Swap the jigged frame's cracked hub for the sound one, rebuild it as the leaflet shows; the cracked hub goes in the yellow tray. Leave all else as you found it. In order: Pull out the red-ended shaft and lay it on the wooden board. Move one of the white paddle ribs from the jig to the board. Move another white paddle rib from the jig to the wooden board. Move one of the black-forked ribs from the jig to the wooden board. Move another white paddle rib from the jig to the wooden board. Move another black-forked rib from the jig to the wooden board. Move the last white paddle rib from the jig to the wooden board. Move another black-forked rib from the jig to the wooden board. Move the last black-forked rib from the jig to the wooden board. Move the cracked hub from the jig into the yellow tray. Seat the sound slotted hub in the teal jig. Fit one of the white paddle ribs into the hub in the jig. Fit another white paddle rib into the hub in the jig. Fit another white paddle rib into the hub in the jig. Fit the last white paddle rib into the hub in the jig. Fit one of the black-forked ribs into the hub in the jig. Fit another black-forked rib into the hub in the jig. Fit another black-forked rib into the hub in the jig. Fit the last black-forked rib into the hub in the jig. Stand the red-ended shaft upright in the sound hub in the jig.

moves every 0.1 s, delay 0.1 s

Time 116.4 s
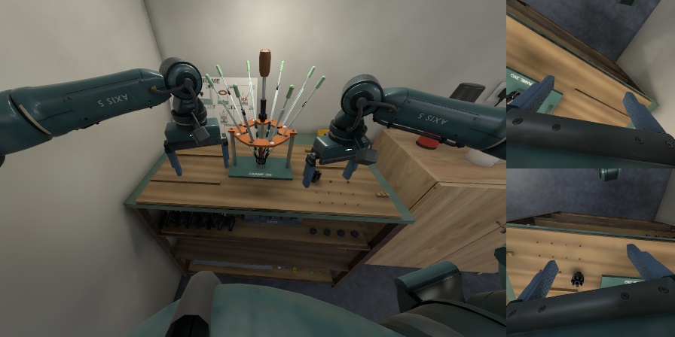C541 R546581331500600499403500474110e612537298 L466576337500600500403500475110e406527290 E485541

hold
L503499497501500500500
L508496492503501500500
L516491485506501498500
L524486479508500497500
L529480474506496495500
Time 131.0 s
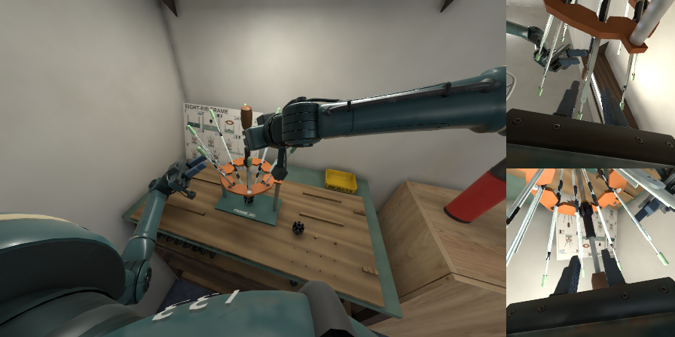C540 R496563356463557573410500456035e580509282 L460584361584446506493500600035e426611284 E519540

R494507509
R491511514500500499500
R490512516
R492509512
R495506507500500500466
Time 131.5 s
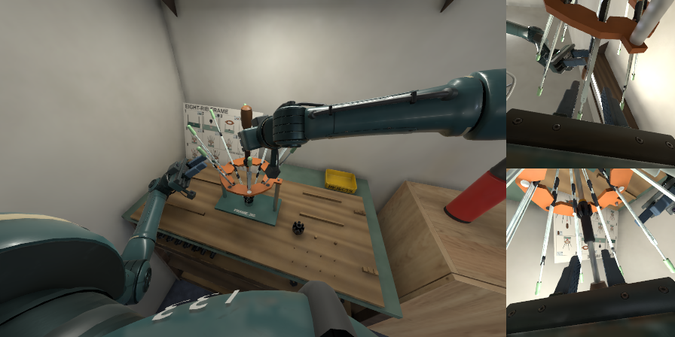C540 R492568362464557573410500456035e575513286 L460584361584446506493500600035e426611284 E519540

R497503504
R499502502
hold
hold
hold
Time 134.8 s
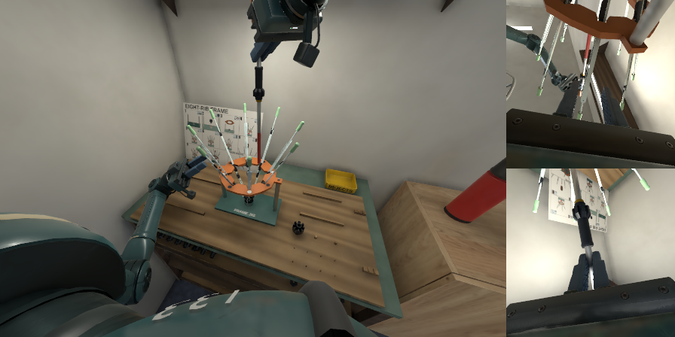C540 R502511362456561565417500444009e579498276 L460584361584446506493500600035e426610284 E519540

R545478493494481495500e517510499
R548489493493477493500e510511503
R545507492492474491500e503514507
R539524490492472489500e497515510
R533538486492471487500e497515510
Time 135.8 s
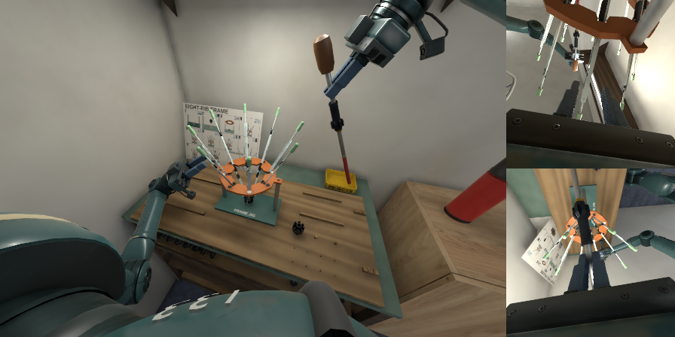C540 R539536345456590504493501400009e592514279 L460584361584446506493500600035e426610284 E519540

R517547469499480487500e524515489
R517546468501480487500e524515488
R518545467502481487500e524514486
R517544467502481487500e522512485
R518544467503481486500
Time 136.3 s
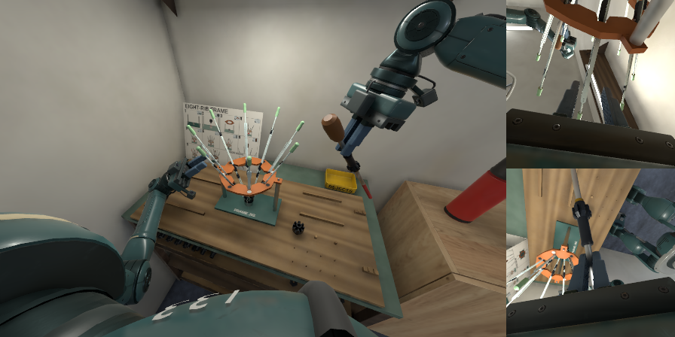C540 R550564326483598494534500406009e605522272 L460584361584446506493500600035e426610284 E519540

R519543468505481486500
R520542469506481487500
R521542470507481487500
R523543473509480486500e519511478
R525544476512479485500e518510476
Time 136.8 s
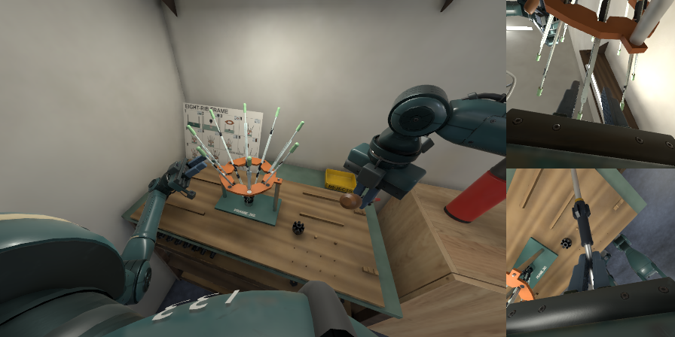C540 R560585311506600505563500422009e616529261 L460584361584446506493500600035e426610284 E519540

R528543482514479486500
R530543488515479487500
R532542494515480488500
R532540498514482490500
R530535502512485493500
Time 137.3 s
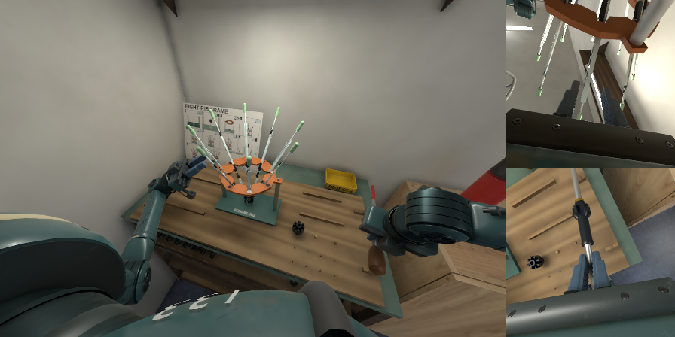C540 R577608305520590537588500452009e626540243 L460584361584446506493500600035e426610284 E519540

R527531504511488495500
R523529505509491496500
R518530506507493497500
R512532505505496498500
R506532502502498499500
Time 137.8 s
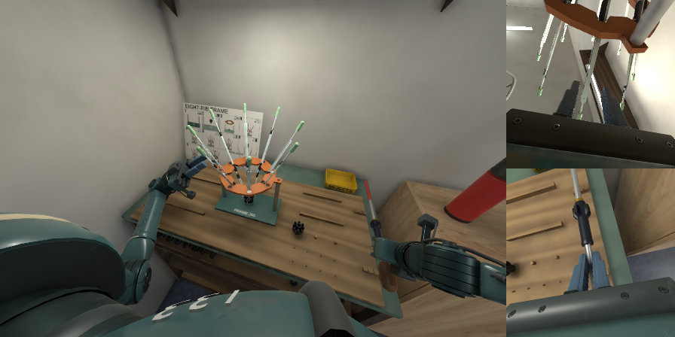C540 R587626307518582554595500467009e629548233 L460584361584446506493500600035e426611284 E519540

R502524501
R500515500e497505507
R500507500
hold
R500500500
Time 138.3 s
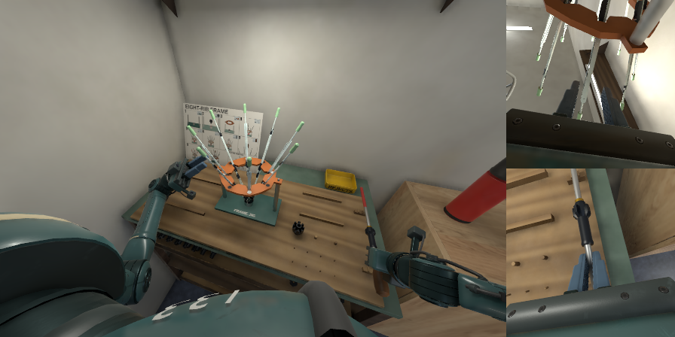C540 R588634307518582554595500468009e628552235 L460584361584446506493500600035e426610284 E519540

hold
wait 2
R499505498
R498510497501499499500
R498514497
R498515497
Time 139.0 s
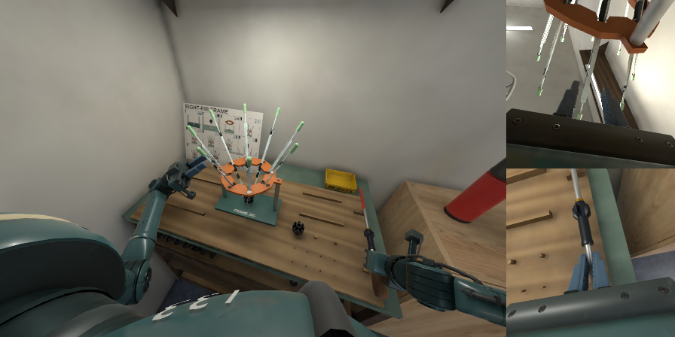C540 R587639306518582555595499469009e627554235 L460584361584446506493500600035e426611284 E519540

R498513498
R500510499
hold
hold
R500501500
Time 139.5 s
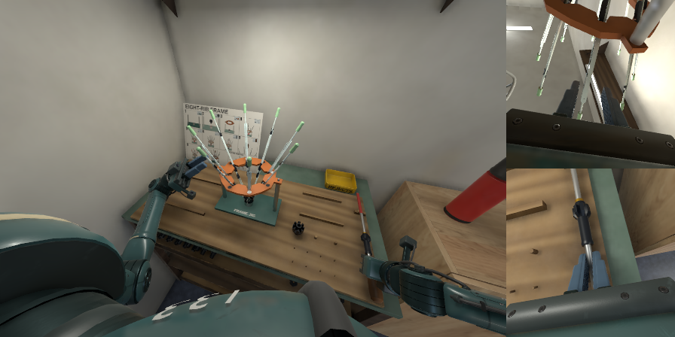C540 R587642306518582555595500469009e627556236 L460584361584446506493500600035e426611284 E519540

L501499500
L504497500
L509495499
L514492499
L517489499500500499500
L514491499e503502499
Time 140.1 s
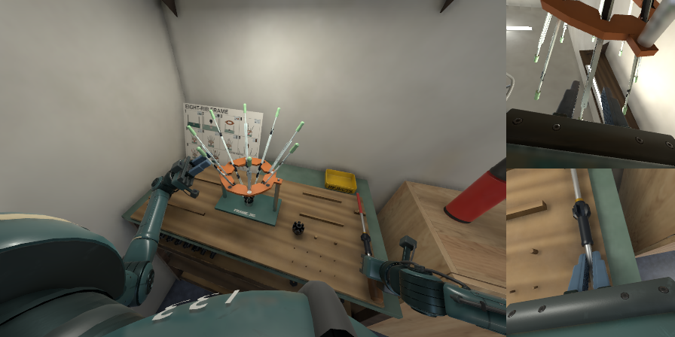C540 R587642306518582554595500469009e627556236 L465581360584445506493500600035e429612283 E519540

L508495499500500500464
L503498500500500500500
L502499500
hold
hold
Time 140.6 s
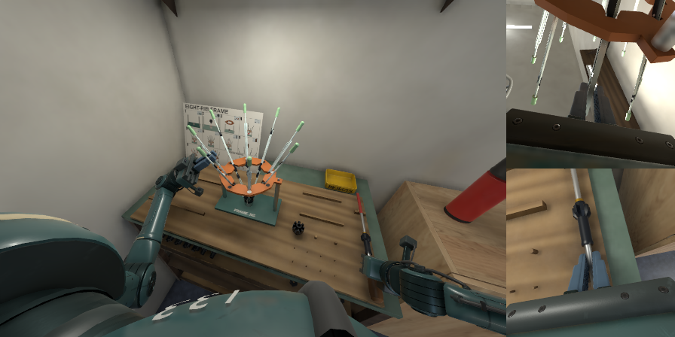C540 R587642306518582554595500469009e627556236 L468579360583445506493500600009e429612283 E519540

hold
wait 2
L500499500
L499494500
L498488500
L497482500
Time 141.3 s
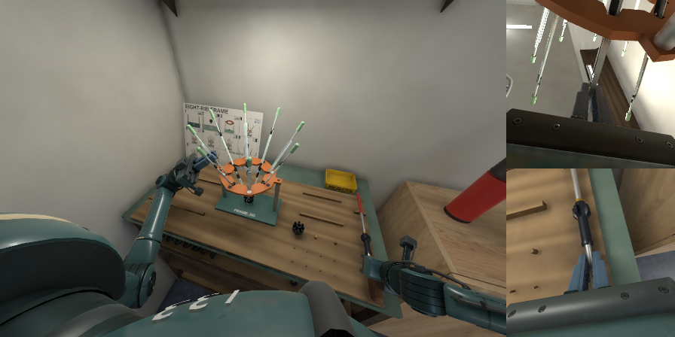C540 R587642306518582554595500469009e627556236 L467577360583445506493500600008e428612283 E519540

L498477499
L499472499
L500468500
L502461500
L503455499
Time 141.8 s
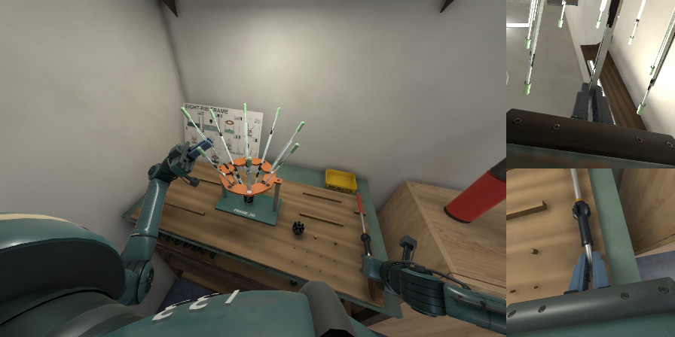C540 R587642306518582554595500469009e627556236 L467563360583445506493500600008e427610285 E519540

L501455498500498502500e489492510
L500460498500497503500e485492508
L499472499500497503500
L499483499500497502500
L500492499500498501500
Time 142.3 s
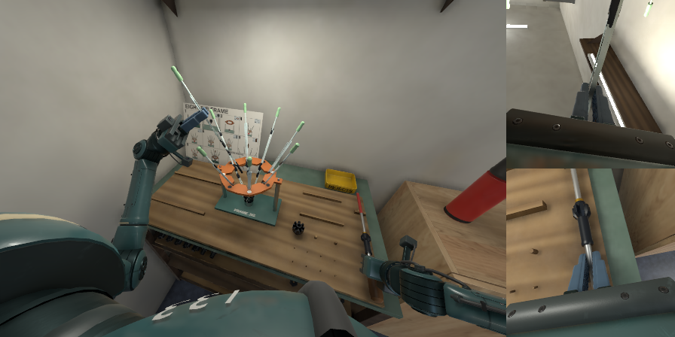C540 R587642306518582554595500469009e627556236 L467542360585449509489499599008e421606290 E519540

L500498500
hold
hold
R500500500501500500526 L500495500499499502500
L500489501498497504500
R500500500500500500500 L498481501498493507500
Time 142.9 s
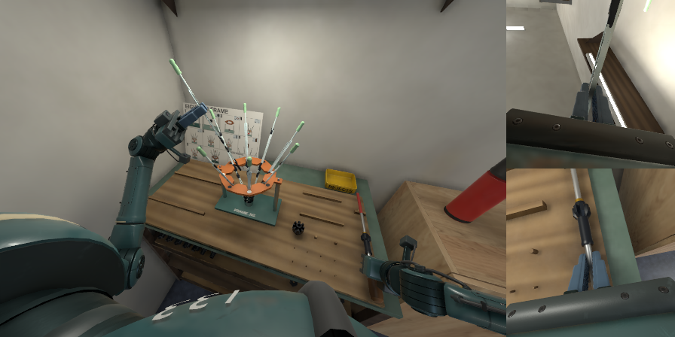C540 R587642306518582555595500469014e627556236 L467540359587451512487500599008e419605290 E519540

L495475501498489511500
L490476505496486517500
R500499500 L486484510493483522500
R499495497 L483500516490483525500
R498490493 L480516521489485526500
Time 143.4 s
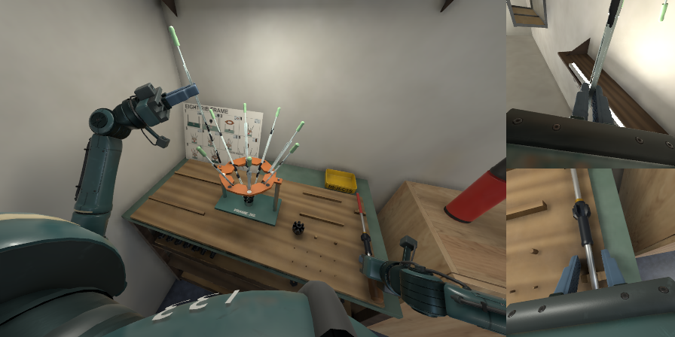C540 R587641305518582555595500469035e627556236 L461531364591486539460501592008e395589291 E519540

R496482488 L477531525487486526500
R494475485 L476542527485487526500
R493470487498504501500 L476549527484487525500e475458495
R491469491494509503500 L477552526483486523500
R489466500491516505500 L477554524483486521500
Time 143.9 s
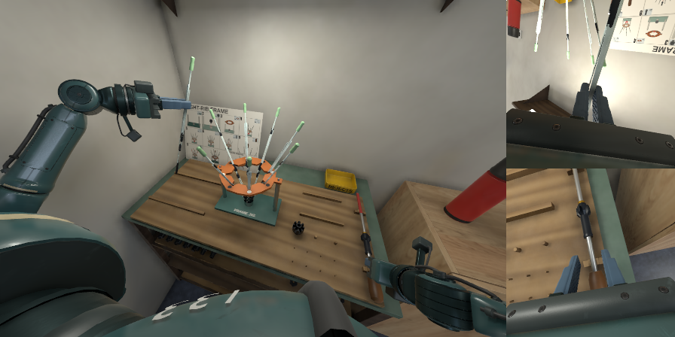C540 R584629299520583552594500465035e629550231 L450550377575535555441500580008e379566288 E519540

R487465507488521506500e493483535 L476554521484487519500
R484466512486524509500e489481541 L474554519484487517500
R481469515486526511540 L473554516484487515500
R479473517487527512540 L473553513483487514500
R476477518488527514540 L472552510483488513500
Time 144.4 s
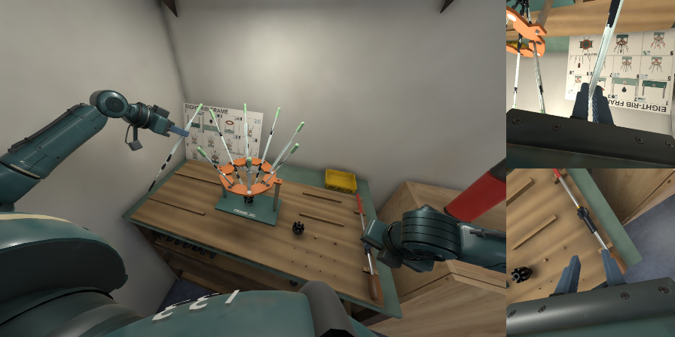C540 R576611304521595522571501430042e623542251 L436580387544573553423501564008e381561294 E519540

R474481519489526516540 L471551507484488512500
R472484519490526517540 L469551505485489510500
R471488519493526517532 L468550503486490509500
R470490521495526518500 L469549501486490508500
R470491522496526518500e492504511 L471544499487491507500
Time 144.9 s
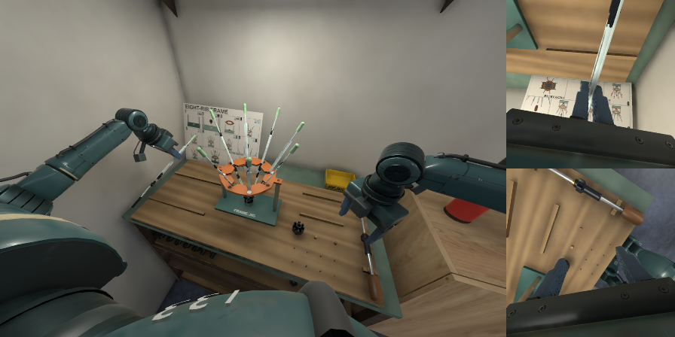C540 R561602315496600500528501404087e616543262 L419608390518592534411500546008e388568300 E519540

R469493523498526518500 L474539497489492506500
R468495524501526519500 L477535496491494504500
R468499525502526519500 L480534496492495503500
R467505526504526517500 L484533497493495503500
R467510526505526516500e495516504 L487533498495496502500
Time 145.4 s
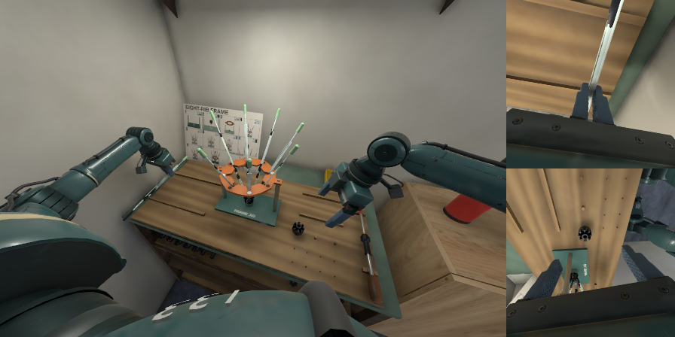C540 R543600328463593508478500402096e612550266 L406629388507598517406500534008e394573304 E519540

R471512522506522513500e496513503 L492529499497498502500
R476512518506518511500 L497524499
R484509512505512507500 L500516500
R491506507503507504500 L500511500
R496502503502504502500 L500505500
